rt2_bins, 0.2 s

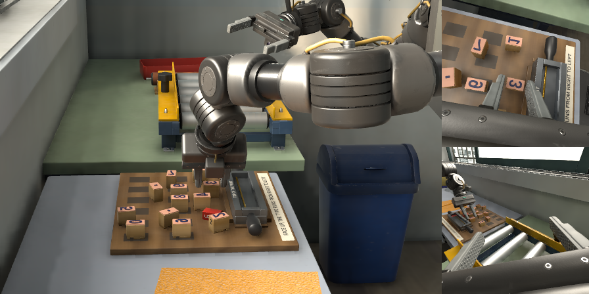R 515 -301 219, 67 73 -13, 73 -62 30, 110. L 578 139 33, 7 -59 -81, -99 -12 0, 36. Base. Camera 515 1311 512, 4 -94 -33, -100 -5 2

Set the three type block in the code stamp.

0 128 128 128 128 128 128 0 128 128 127 128 128 128 172 128 128 128
